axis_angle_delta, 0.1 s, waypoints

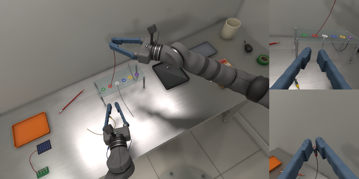R 715 151 290, 68 73 -3, 73 -68 0, 8. L 552 243 98, 96 -20 -17, -20 -98 0, 14. Camera 201 249 783, 49 -16 -86, -39 -92 -6

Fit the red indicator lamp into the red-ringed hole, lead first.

right position: -1.1 1.4 1.1; rotation: -0.86 0.43 0.26 0.4; gripper: 0.0
left position: 0.0 0.0 0.0
